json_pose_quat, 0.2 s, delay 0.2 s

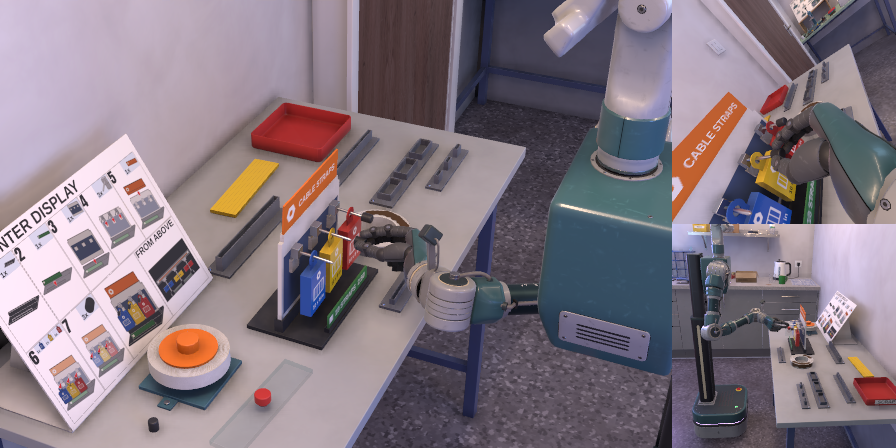R 462 -225 929, 98 -9 -19, -9 -100 1, 7, tips 16 35 124, 24 55 125, 7 58 126, -10 42 56, -22 42 51. Base. Camera -71 1083 1893, 34 -76 -55, -91 -41 0
{"arm": {"position": [0.462, -0.225, 0.929], "rotation": [0.031, 0.770, -0.031, 0.636], "gripper": 0.007, "thumb": [0.016, 0.035, 0.124], "index": [0.024, 0.055, 0.125], "middle": [0.007, 0.058, 0.126], "ring": [-0.010, 0.042, 0.056], "little": [-0.022, 0.042, 0.051]}, "base": [0.000, 0.000, 0.000]}

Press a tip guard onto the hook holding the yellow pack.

{"arm": {"position": [0.469, -0.225, 0.928], "rotation": [0.020, 0.766, -0.025, 0.642], "gripper": 0.000, "thumb": [0.017, 0.049, 0.119], "index": [0.023, 0.049, 0.123], "middle": [0.006, 0.050, 0.122], "ring": [-0.011, 0.042, 0.056]}}
